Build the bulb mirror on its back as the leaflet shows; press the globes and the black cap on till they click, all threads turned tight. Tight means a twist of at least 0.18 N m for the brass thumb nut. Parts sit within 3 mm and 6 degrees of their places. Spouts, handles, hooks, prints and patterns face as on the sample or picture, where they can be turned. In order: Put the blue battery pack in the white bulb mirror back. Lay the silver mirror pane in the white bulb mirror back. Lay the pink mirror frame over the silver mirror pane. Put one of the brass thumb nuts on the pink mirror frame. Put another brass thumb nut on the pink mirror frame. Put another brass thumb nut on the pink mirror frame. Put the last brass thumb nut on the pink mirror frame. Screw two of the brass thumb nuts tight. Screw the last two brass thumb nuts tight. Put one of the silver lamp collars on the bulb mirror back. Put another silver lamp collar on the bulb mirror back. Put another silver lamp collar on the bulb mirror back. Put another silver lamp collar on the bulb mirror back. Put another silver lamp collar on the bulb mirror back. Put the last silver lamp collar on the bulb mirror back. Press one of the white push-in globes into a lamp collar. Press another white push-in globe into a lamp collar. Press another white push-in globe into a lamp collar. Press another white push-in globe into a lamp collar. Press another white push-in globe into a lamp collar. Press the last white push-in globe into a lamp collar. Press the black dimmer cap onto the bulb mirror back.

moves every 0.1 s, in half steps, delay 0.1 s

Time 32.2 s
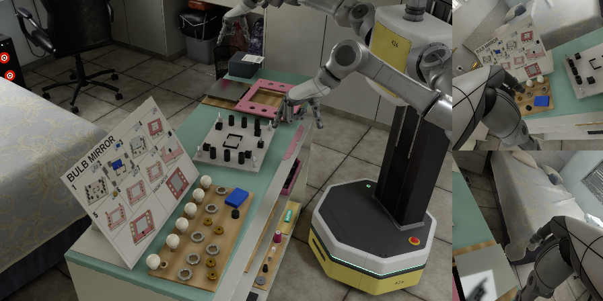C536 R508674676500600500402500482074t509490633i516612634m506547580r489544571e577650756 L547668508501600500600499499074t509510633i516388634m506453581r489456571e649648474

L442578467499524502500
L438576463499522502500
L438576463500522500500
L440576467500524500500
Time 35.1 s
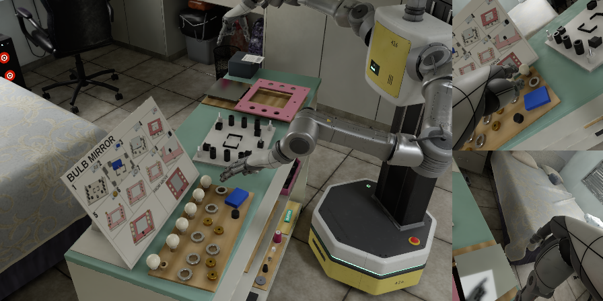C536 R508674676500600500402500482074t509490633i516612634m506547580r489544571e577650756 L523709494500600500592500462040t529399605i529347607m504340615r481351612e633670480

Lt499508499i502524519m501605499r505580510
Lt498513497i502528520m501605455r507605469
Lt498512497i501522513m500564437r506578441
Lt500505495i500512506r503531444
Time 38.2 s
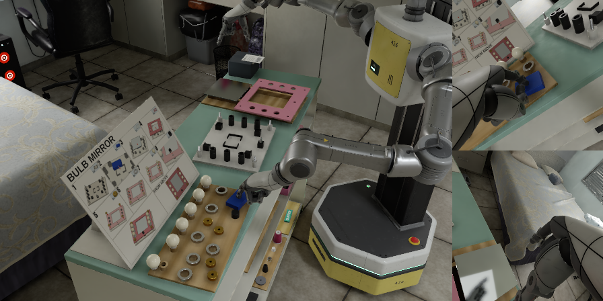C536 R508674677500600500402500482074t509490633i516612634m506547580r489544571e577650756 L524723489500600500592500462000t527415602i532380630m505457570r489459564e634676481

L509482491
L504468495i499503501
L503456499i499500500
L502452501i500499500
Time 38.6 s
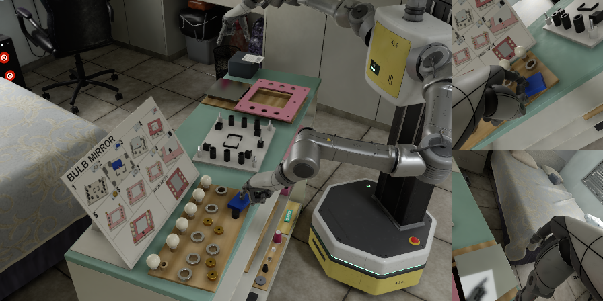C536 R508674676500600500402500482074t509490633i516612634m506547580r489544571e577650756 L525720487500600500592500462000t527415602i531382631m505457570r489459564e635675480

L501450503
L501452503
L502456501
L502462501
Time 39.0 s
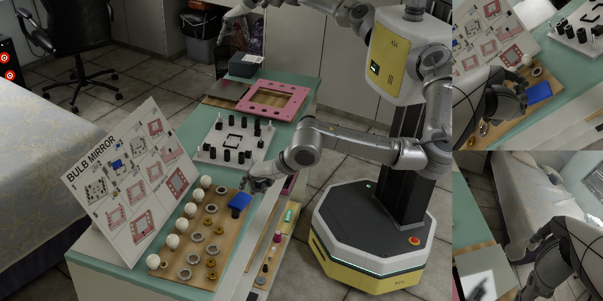C536 R508674676500600500402500482074t509490633i516612634m506547580r489544571e577650756 L525712487500600500592500462000t527415602i531381631m505457570r489459564e635670479

L502478501
hold
hold
hold
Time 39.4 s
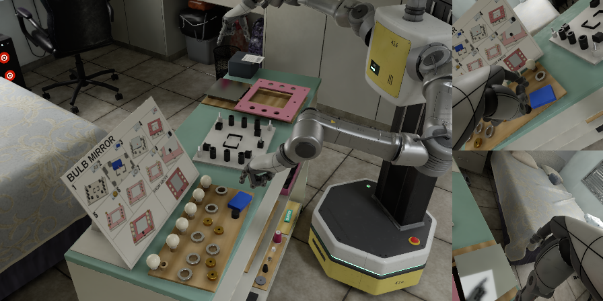C536 R508674676500600500402500482074t509490633i516612634m506547580r489544571e577650756 L525706487500600500592500462000t527415602i531381631m505457570r489459564e634668479

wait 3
Lt498506506i498501500
Lt494522522i493502502m501499502r500500501
Lt487561534i491504503m501499504r500499504
Lt485576528i491506503m501497507r500498506
Lt488568511i492505501m501499506r500498506
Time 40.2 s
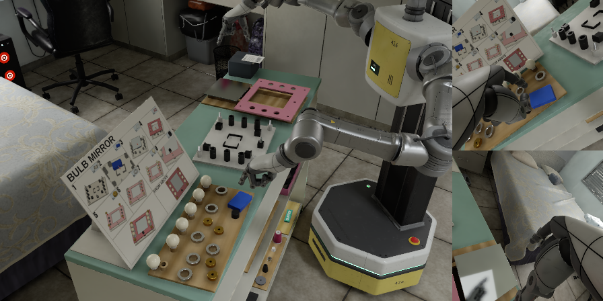C536 R508674676500600500402500482074t509490633i516612634m506547580r489544571e577650756 L525706487500600500592500462000t522436624i525382633m506456572r489459565e634668479

Lt493543498m500498506r500498504
Lt497523496i497501500
hold
Lm500499501
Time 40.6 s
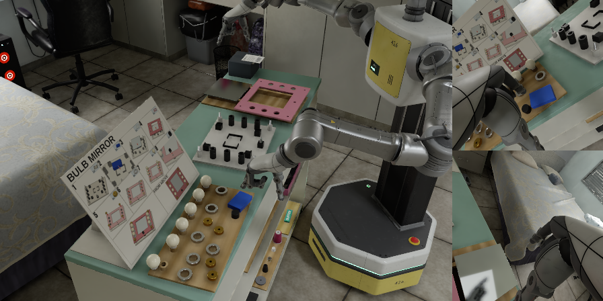C536 R508674676500600500402500482074t509490633i516612634m506547580r489544571e577650756 L525706487500600500592500462067t509506634i517391635m506454579r489457571e634668479

hold
hold
L489498510500504500500t501496501i500501500
L472500523500506500500t501493501i499505501
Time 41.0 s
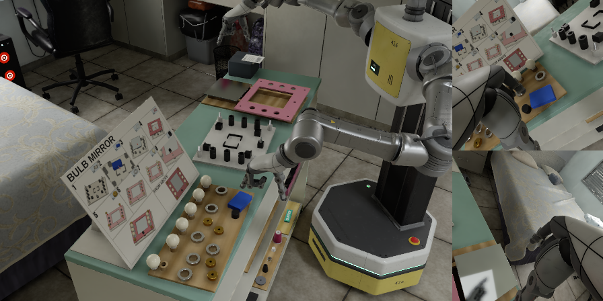C536 R508674676500600500402500482074t509490633i516612634m506547580r489544571e577650756 L525706487500600500592500462073t509510633i517389635m506453580r489456571e634668479

L455508537500510500500t502490501i500507501
L445518543500512500500t502489500i500507499e439508534
L445530543499514502500t502490500
L455540537499512502500t502490500i500502498
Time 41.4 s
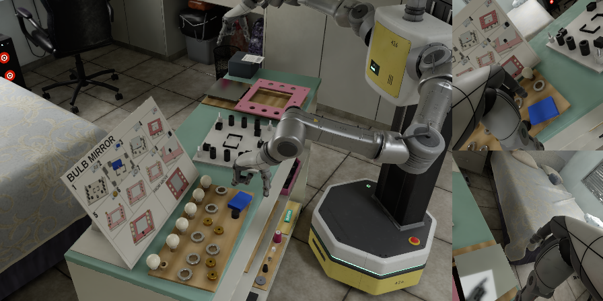C536 R508674676500600500402500482074t509490633i516612634m506547580r489544571e577650756 L515709494501600500589500455055t511498634i517401637m506453580r489456571e624670484

L474542523499510502500t501496500i500503499
L488534512499508502500t501496500i500505500
L498520504i500505500
Lt499500500i500501500
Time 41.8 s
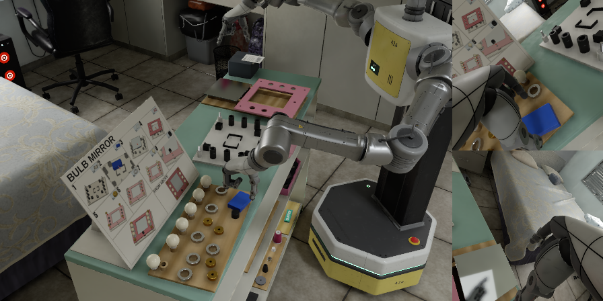C536 R508674676500600500402500482074t509490633i516612634m506547580r489544571e577650756 L509717498500600500586500448046t512491634i517405635m506453580r489456571e617673489

Lt500489500i500511500m500500499r500500499
L502498501t500499500i500501500m501500500r500500501
Lt500494500i500507500m500500499r500501500
Lt499504500i499497500m500500501r500500501
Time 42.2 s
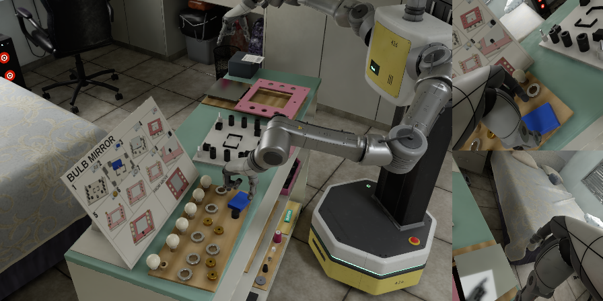C536 R508674677500600500402500482074t509490633i516612634m506547580r489544571e577650756 L509718498500600500586500448038t513486634i517411636m507453580r489456571e617674489

Li500498500
hold
hold
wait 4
L502508501t500501500i500501500
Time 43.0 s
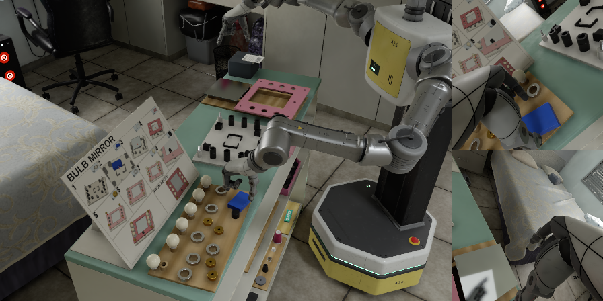C536 R508674677500600500402500482074t509490633i516612634m506547580r489544571e577650756 L509718498500600500586500448042t512489634i517409636m507453581r489457572e617674489

L502520501t501498500i500505500
L504528502
L504528500i500505500
L503522499t500498500i499505500
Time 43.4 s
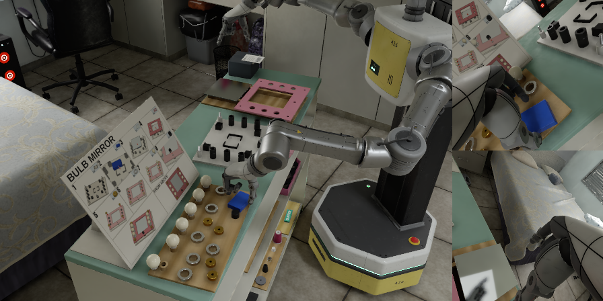C536 R508674677500600500402500482074t509490633i516612634m506547580r489544571e577650756 L509722499500600500586500448038t512488634i517413636m507453581r489456572e617676490

L502514501t500498500i499505500
L502508501i500505500
Lt500498500i500506500
Lt500498500i500506500
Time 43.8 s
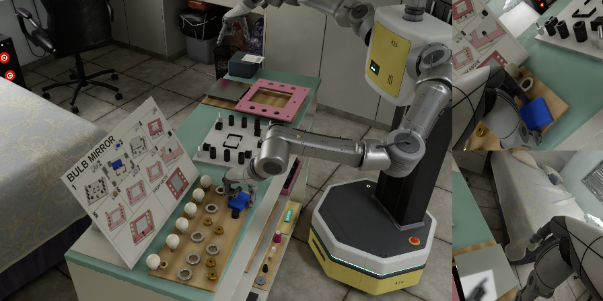C536 R508674677500600500402500482074t509490633i516612634m506547580r489544571e577650756 L509725499500600500586500448034t513486634i516418636m507453581r489456572e617678490

Lt500497500i500506500
Lt500496500i500506500
Lt501496500i500507500
Lt501495500i500507500
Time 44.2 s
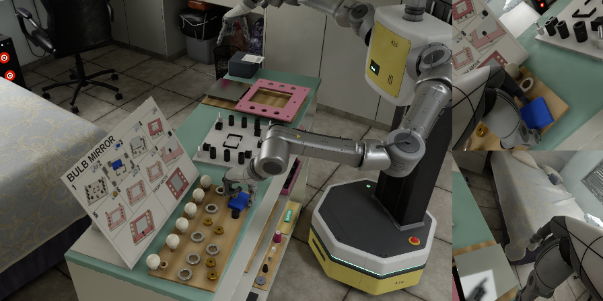C536 R508674677500600500402500482074t509490633i516612634m506547580r489544571e577650756 L509725499499600500586500448029t513483634i516424636m507453581r489456572e617678490

Li501506498m500500499r500500499
Lt501489498i502512496m500500497r500500497
Lt501482497i503518495m500500496
Lt501481497r500500497
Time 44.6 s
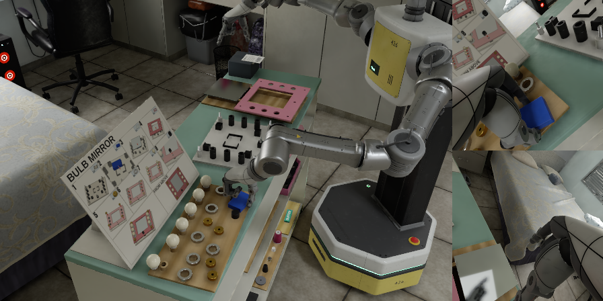C536 R508674677500600500402500482074t509490633i516612634m506547580r489544571e577650756 L509725499500600500586500448027t513482634i516426635m507453579r489456570e617678490

Lt501481497i502518496m500500497r500500497
Lt501482497m500500497r500500497
Lt501482497i502518495m500500497r500500497
Lt501482497m500500497r500499497
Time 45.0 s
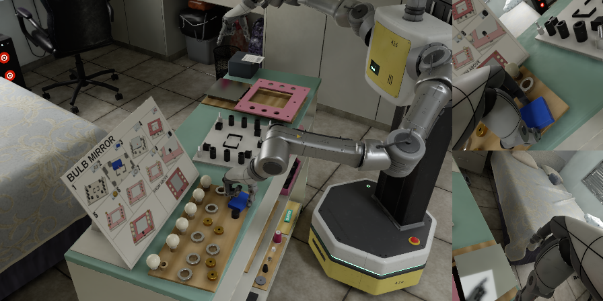C536 R508674677500600500402500482074t509490633i516612634m506547580r489544571e577650756 L509725499500600500586500449026t513482634i516426636m507453575r489456566e617678490

Lt501482497m500500497r500499497
Lt501482496m500500497r500499497
Lt501482496m500500497r500499497
Lt501482497m500500497
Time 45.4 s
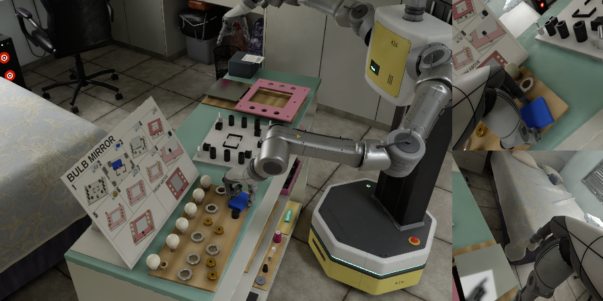C536 R508674677500600500402500482074t509490633i516612634m506547580r489544571e577650756 L509725499500600500586500448026t513482634i516426636m507453571r489455563e617678490

Lt501482497m500499498r500499498
Lt501482497m500499498r500499499
Lt501481497m500499499
Lt501481497
L502488501t501481497
L503468503t501481497
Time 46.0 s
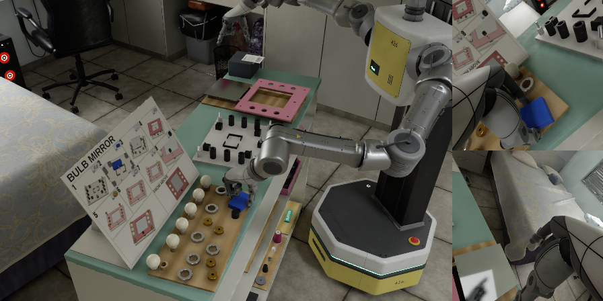C536 R508674677500600500402500482074t509490633i516612634m506547580r489544571e577650756 L509725499500600500586500448027t513482634i516426635m507452568r489454560e617678490

L502448521500496500500t501481497
L499438550500494500500t501481497
L497442580500492500500t501481497
L497456599500490500500t501481497
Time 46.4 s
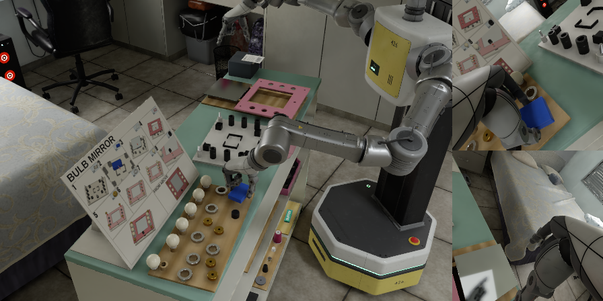C536 R508674676500600500402500482074t509490633i516612634m506547580r489544571e577650756 L509717503500600500587500451027t513482634i516426635m507452568r489454560e617675489

L497470608500488500500t501481497e481500513
L496480612502490501500t501481497e472498518
L496484612502490501500t501481497e467504525
L497490613500490500500t501481497
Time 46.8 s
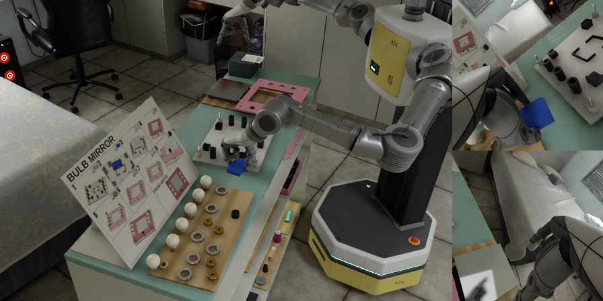C536 R508674677500600500402500482074t509490633i516612634m506547580r489544571e577650756 L508710525500600500590500457027t513482634i516426635m507452568r489454560e614674491

L497494615500490500500t501481497
L495500614502490501500t501481497
L496506610502490501500t501481497
L498510611502490501500t501481496
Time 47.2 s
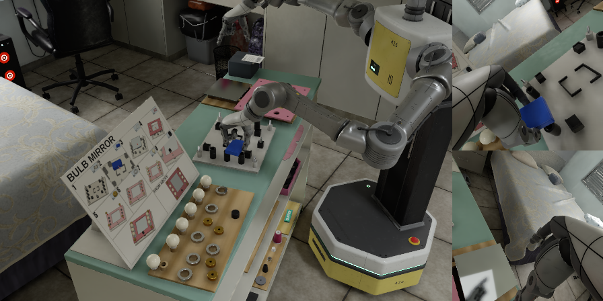C536 R508674677500600500402500482074t509490633i516612634m506547580r489544571e577650756 L506709549500600500593500464027t513482634i516426635m507452568r489454560e606677498

L498518607500490500500t501481496
L497528599500490500500t501481497
L498536578500492500500t501482497
L499542546502494501500t501482497
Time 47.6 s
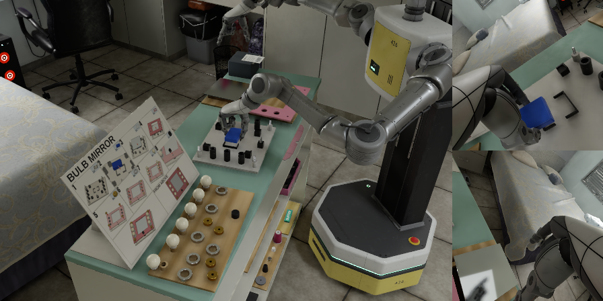C536 R508674677500600500402500482074t509490633i516612634m506547580r489544571e577650756 L505713571500600500596500472027t513482634i516426635m507452568r489454560e598682509

L502536516t501481497
L504518502t501481497
L504504500500500500500t501481497
Lt501481497
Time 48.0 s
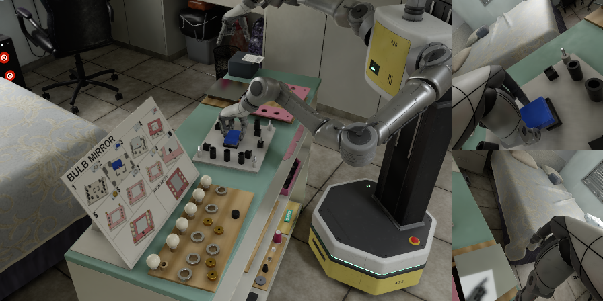C536 R508674677500600500402500482074t509490633i516612634m506547580r489544571e577650756 L505721577500600501597500474027t513482634i516426635m507452568r489454560e597687514

Lt501481497
Lt501481497
Lt501481497
Lt501481497
Lt501481497
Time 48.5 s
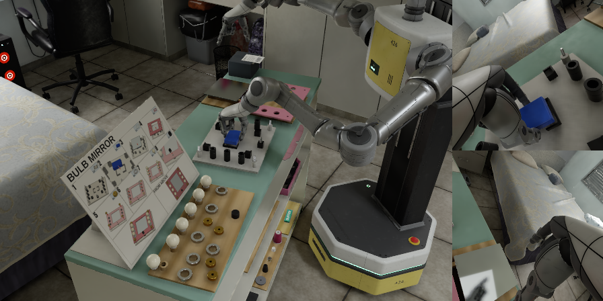C536 R508674677500600500402500482074t509490633i516612634m506547580r489544571e577650756 L505721577500600501597500474027t513482634i516426635m507452568r489454560e596687514

Lt501481496
L503500499t501481496
L500506500500498500500t501481497
L499512502t501482497
L502514501t501482497
L503512499t501481497
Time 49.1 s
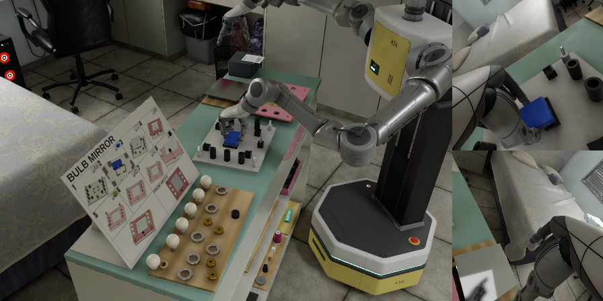C536 R508674677500600500402500482074t509490633i516612634m506547580r489544571e577650756 L505722578500600501597500475027t513482634i516426635m507452568r489454560e596688514

Lt501481497
Lt501482497
Lt501482497
L503504499500500500500t501482497
Lt501482497
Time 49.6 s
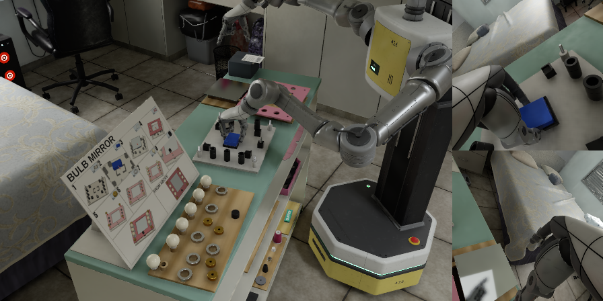C536 R508674677500600500402500482074t509490633i516612634m506547580r489544571e577650756 L505724578500600500597500475027t513482634i516427635m507452568r489454560e597689515

Lt501482497
Lt501482497
Lt501482497
Lt501482497
Lt501482497
Lt501482497
Lt501482497
L503500499t501482497
L503496499t501482497
L503494499500498500500t501482497
L504494502500494500500t501482497
L504496502500498500500t501482497
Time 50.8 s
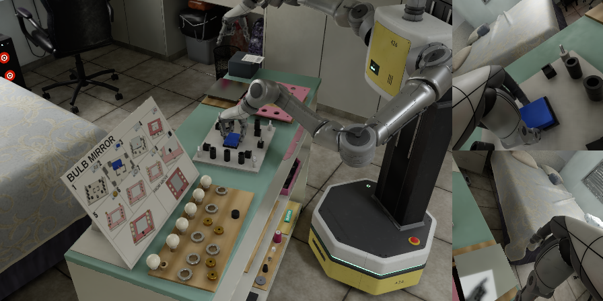C536 R508674677500600500402500482074t509490633i516612634m506547580r489544571e577650756 L505723578500600500597500476027t513482634i516427635m507452568r489454560e596689515

L504498502500506500500t501482497
L503500499t501481497
L503500499500500500500t501481497
L503502499t501482497
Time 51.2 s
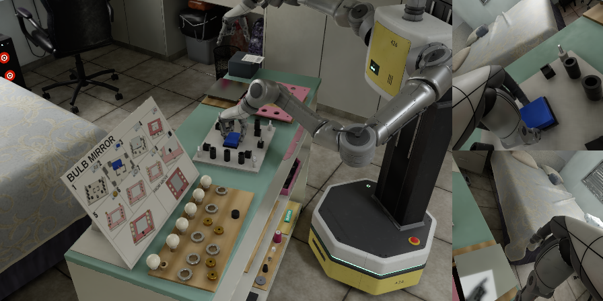C536 R508674677500600500402500482074t509490633i516612634m506547580r489544571e577650756 L505723578500600500597500474027t513482634i516427635m507452568r489454560e596689515

L503502499t501482497e497496501
L503502499t501481497
Lt501481497i502517496
Lt501481497
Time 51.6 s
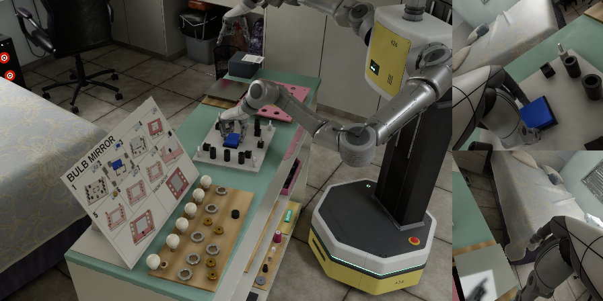C536 R508674677500600500402500482074t509490633i516612634m506547580r489544571e577650756 L505724578500600500597500475027t513482634i516427635m507452568r489454560e596689515

Lt501481497
Lt501481497
Lt501482497i503518495
Lt501482497
L503500499t501482497
Lt501482497
Lt501481497
Lt501481497
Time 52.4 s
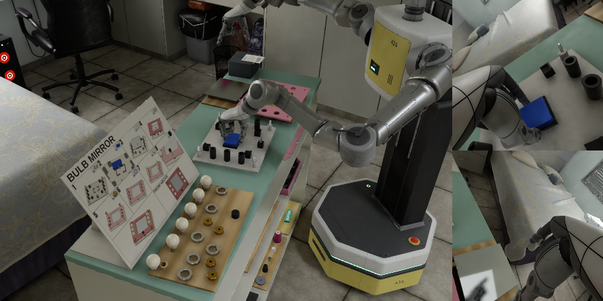C536 R508674677500600500402500482074t509490633i516612634m506547580r489544571e577650756 L505724578500600500597500475027t513482634i516426636m507452568r489454560e596689515

Lt501482497
Lt501481497
Lt501481497
Lt501481497
Lt501481497
Lt501481497
Lt501481497
Lt501481497
Lt501481496
Lt501481496
Lt501481497
Lt500482497
Lt500482497
Lt500481497
Lt500481497
Lt500481497
Lt500481497
Lt500481497
Lt500481497
Lt500481496
Lt500481496
Lt500481496
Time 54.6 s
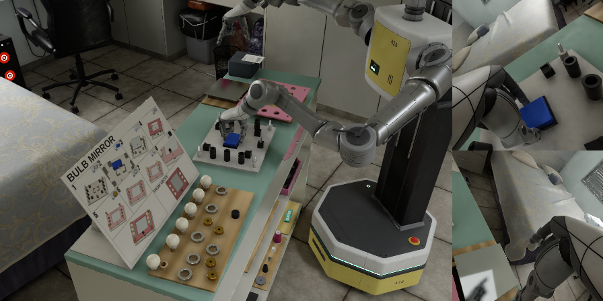C536 R508674677500600500402500482074t509490633i516612634m506547580r489544571e577650756 L505724578500600500597500475027t513482634i516426636m507452568r489454560e596689514

Lt500482497
Lt500482497
Lt500482497
Lt500482497
Lt500482497
Lt500482497
Lt500482497
Lt500482497
Lt500482497
Lt500482497
Lt500482497
R503500499t501504501i500495501 Lt500486498i502513497
R504512500497506501500t501507501i500491501 Lt500495499i501505499
R505528504494514499500t502510501i500489501 Lt500501500i500499500
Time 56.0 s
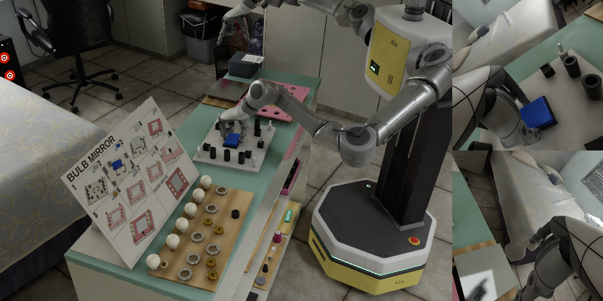C536 R508674677500600500402500482070t509492634i516609635m506547580r489544571e577650756 L505724578500600500597500475027t513482634i516426636m507452568r489454560e596689514

R506544511490522498500t502510500i500489500
R509556519487526499500t502510500i500490500 L503500499500502500500i500499500
R515562531487530501500t502509500i500489500 Lt500500499i500498500
R518560537486532502500t502509500i500495500 L503496499t500502500i500496500
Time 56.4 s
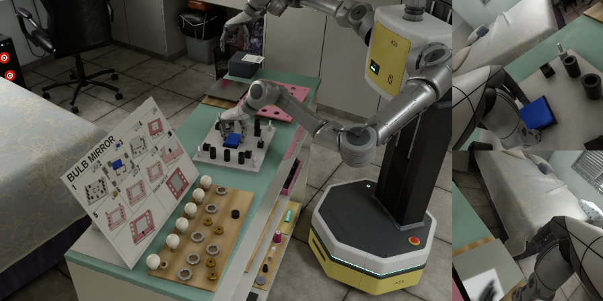C536 R509683679500600493400500496052t511503634i516596635m506547580r489544571e580653758 L505724578500600500597500475030t513484634i516425636m507452568r489454560e596689514

R519560540484532502500t501503500i500495500 L502478501t499504500i500491500m500501504r500501503
R518564537484532502500t501503500 L501456507503500499500t499503500i500490500m500502507r500502506
R516566532485532504500t500502500i500496500 L493444534507502499500t500500501i500494500m500502508r500503507
R513568524487532505500t501516499i501484499m500500498r500500498 L486446566510504498500t500498500i500499500m500500507r500502507
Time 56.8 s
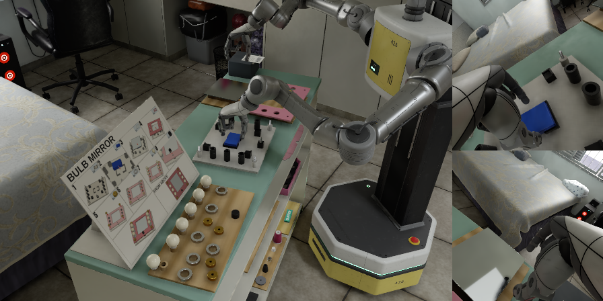C536 R513698687496598481402500522041t512511634i517589636m506547580r489544571e590655765 L505719580500600501597500474037t512487634i516416636m507453573r489455564e596687514

R510568516487532505500t500500499i500501500m501500500r500499500 L480458592512506497500t500496500m500499505r500501505
R507566510487528505500t500499500r500500501 L478470602514508498500m500499504
R505554504491522505500i499509500m500500501r500500501 L479480605514508498500t500497500r500500502
R504538500495514502500e498536495 L478484606514508498500
